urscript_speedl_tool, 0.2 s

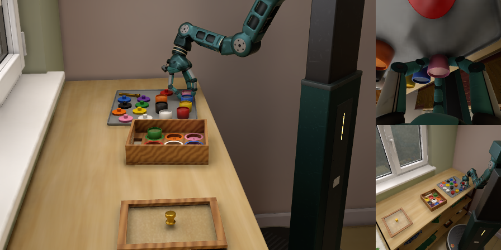R -3 678 2016, 27 93 -26, 94 -19 30, 45, tips 0 -30 153, 27 16 153, -26 15 153. Base. Camera 710, 0 37 93, 100 0 0

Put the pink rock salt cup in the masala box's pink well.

speedl(in_tool([0.000, 0.000, 0.000, 0.00, 0.00, 0.00]), a=5)
rq_move(205)
set_thumb([0.000, 0.011, -0.008])
set_index([-0.028, -0.012, -0.013])
set_middle([0.025, -0.013, -0.017])
set_base([0.000, 0.000, 0.00])
